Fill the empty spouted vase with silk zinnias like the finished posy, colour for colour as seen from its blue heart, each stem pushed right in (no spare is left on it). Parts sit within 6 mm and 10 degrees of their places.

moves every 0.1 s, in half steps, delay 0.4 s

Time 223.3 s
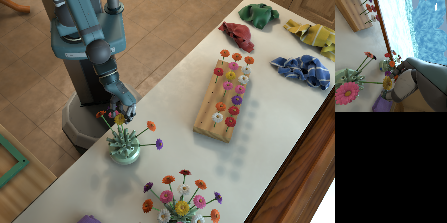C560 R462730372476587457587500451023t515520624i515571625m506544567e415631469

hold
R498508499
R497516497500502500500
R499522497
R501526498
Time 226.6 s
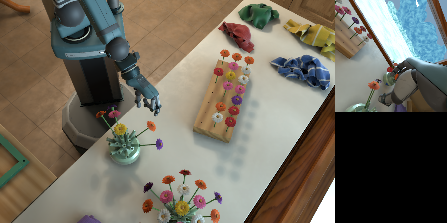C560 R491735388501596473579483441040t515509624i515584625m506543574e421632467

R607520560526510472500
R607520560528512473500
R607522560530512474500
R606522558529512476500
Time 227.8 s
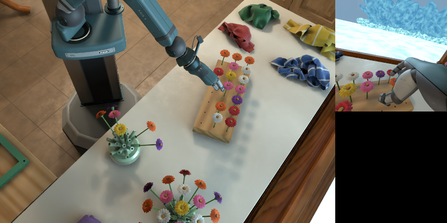C560 R558749424550583524552493415040t515509624i515584625m506543574e456648462

hold
hold
hold
R498516499t500505500i500495500
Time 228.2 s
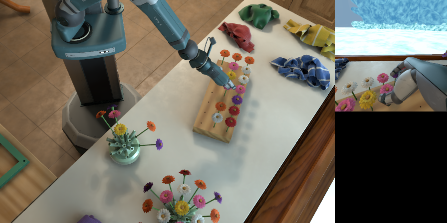C560 R568755430557577530547500412040t515509624i515584625m506543574e464655462

R498532499
R500536500i500495500
R500530500t500504500i500495500
R500518500i500495500
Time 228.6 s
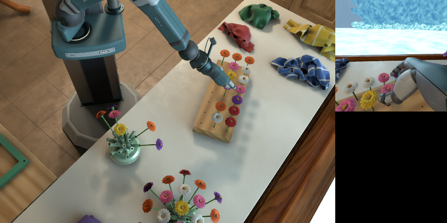C560 R568756430557577530547500412038t515510624i515583625m506543574e464656461

Rt500504500i500495500
Rt501504500i500495500
Rt501504500i500495500
Rt500502500i500498500
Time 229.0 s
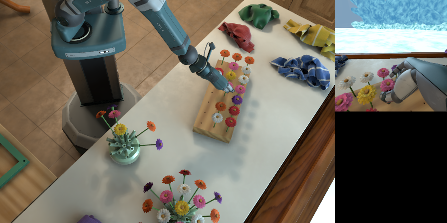C560 R568762430557577530547500412030t515515624i515576625m506543574e467659460

R498496499t500505499i500495499m500500497
R498482499
R500464500t500506499i500494499m500500497
R500442500m500500497
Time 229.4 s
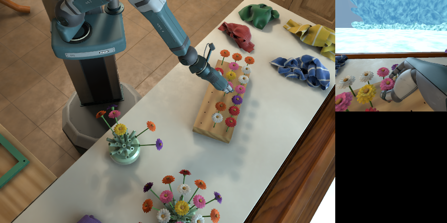C560 R568762430557577530547500412027t515517625i515574626m506543574e467659460

R496426498m500500497
R476430489500502504500m500500497
R453442478500504509500
R428456465500506513500m500501498
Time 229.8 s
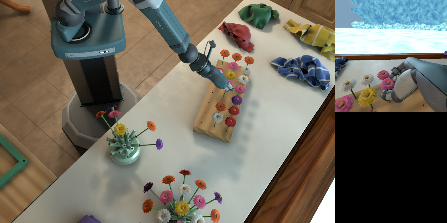C560 R568755430557577530547500412025t515518624i515572625m506543571e464655461

R408466455499506517500
R397472450500508520500
R395476447500508520500
R395478445500510520500
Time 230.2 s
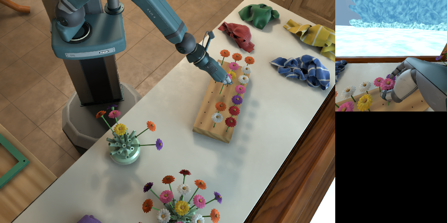C560 R559743426553580528545502411025t515518624i515572625m506544567e454646463

R395480445502510519500
R394480442502512519500
R395482441502512519500
R394484438502512519500
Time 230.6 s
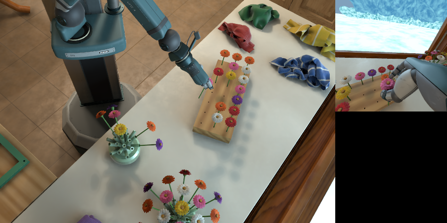C560 R537738415544586525538507408025t515518624i515572625m506544567e440639464

R396486434503512517500
R399486429504514515500
R401490423502514514500
R409496416499514511500t499505500i501495500
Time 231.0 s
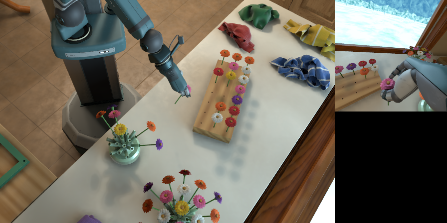C560 R515734404535591524529514405025t515519624i515572625m506544567e429635465

R418502407498514508500
R427508400495512506500
R438512401494510504500
R454512419492508503500
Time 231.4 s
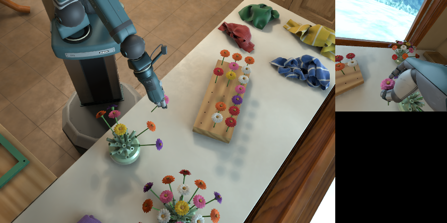C560 R496732389529593522518517403024t515519624i515572625m506544567e424634464

R470510442493504501500
R484506468496502500500
hold
hold
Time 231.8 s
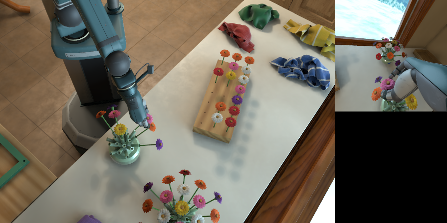C560 R484734370527595516510514401024t514519624i515571626m506544567e424636456

hold
hold
hold
R496508498498502499500
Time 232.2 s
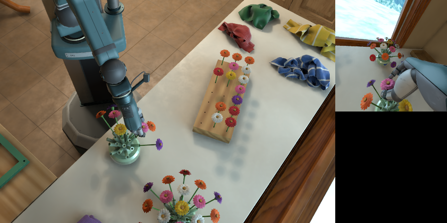C560 R482735366527595514509512401024t514519624i515571626m506544567e424637454

R494516499496502498500
R491520500
R490524502500502500500
R488530501
R484536501500504500500t501505499
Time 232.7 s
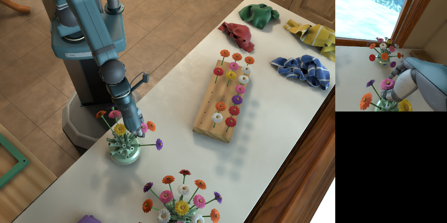C560 R481736366528595513508511401024t514519624i515571626m506544567e424637453

R484536501
R486528502
R491518500500502500500
hold
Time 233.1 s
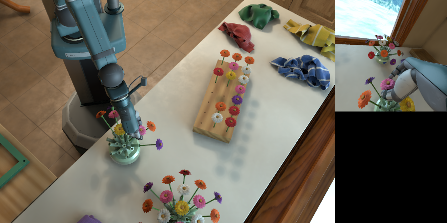C560 R479742366528595512507511401024t514519624i515571626m506544567e425638451

hold
hold
hold
R499500502t500502500i500497500
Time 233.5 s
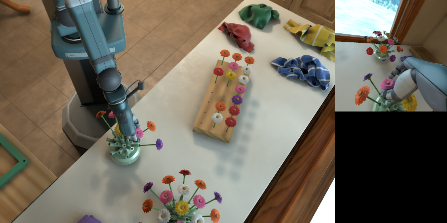C560 R477746366529595512505511401024t514519624i515571626m506544567e425639450

Rt500499500i500499500
Rt500498500i500502500
R500498500t500496500i500504500
R501496498t500490500i500513499m500500502
R503492499t500490500i500512499m500499505
R510478498500498500500t501495500m500499505
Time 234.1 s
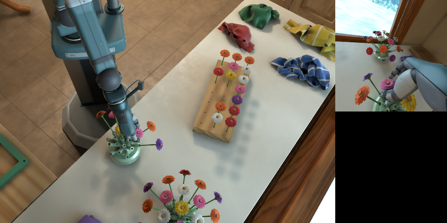C560 R477746367529595512505511401026t514518624i515572626m506544567e425639450

R521464498500496500500i500502500m500500505
R545462503498496495500m500500503
R568470510494498489500
R595488520491498481500m500500501
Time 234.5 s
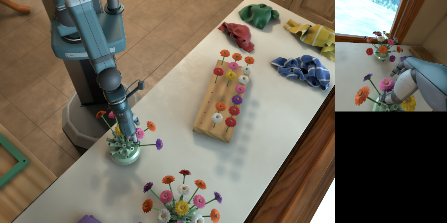C560 R477744366529595512506511401040t514509624i515585625m506543571e425638451

R611504527492500474500
R617516532493500472500
R619520533494500471500
R619520533495500469500
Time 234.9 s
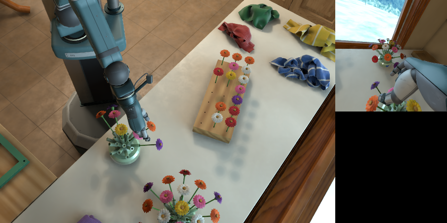C560 R491738368535593509509507401040t515509624i515584625m506543574e427638452

R619520533495500467500
R619522533498500466500
R619524533501500465500
R617526532503500466500
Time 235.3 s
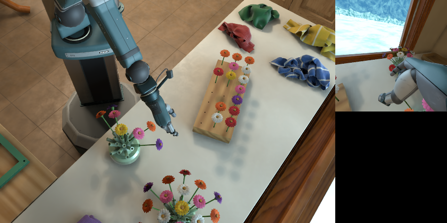C560 R516741374554584506510501400040t515509624i515584625m506544574e437642450

R617528532503498466500
R615532531504498467500
R606536527506498468500
R577540520505498476500
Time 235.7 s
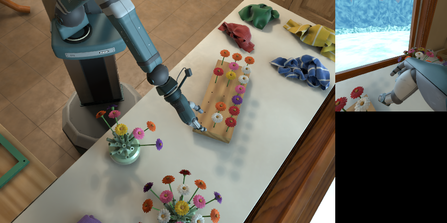C560 R541746380572569506510499401040t515509624i515584625m506544574e450651447

R543538511502500486500
R517524506502500492500
hold
hold
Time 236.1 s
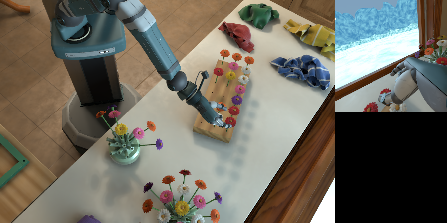C560 R563752386584553510511500401040t515509624i515584625m506544574e463664445

hold
R501516498t500505500i500495500
R501532498
R500536500i500495500
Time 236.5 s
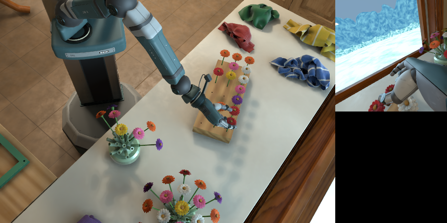C560 R565755387586550510511500401040t515509624i515584625m506544574e466667444

R500530500t500504500i500495500
R500518500i500495500
Rt500503500i500495500
Rt500504500i500495500
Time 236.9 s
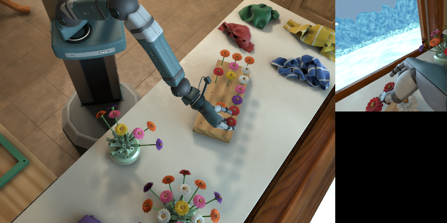C560 R566760387586550510511500401033t515514624i515580625m506544574e467671443

Rt500504500i500495500
Rt500502500i500497500
R498496499t500504499i501495499m500500497
R498482499
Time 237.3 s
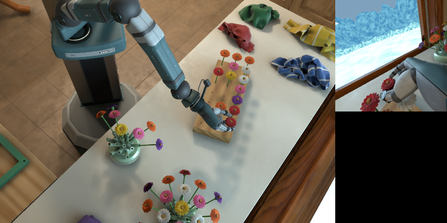C560 R566763387586550510511500401027t515517624i515574626m506544574e468672442

R500464500t500507499i500494499m500500497
R499442502i500495499m500500497
R496426498501500503500m500500497
R481428484504504506500m500500497
R458442467508508512500
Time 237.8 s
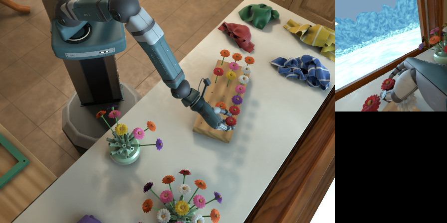C560 R566759386586550510511500401026t515517624i515573625m506544571e467670443

R432456451514512522500
R412464442521514530500
R399470438526516534500
R394474438529518533500
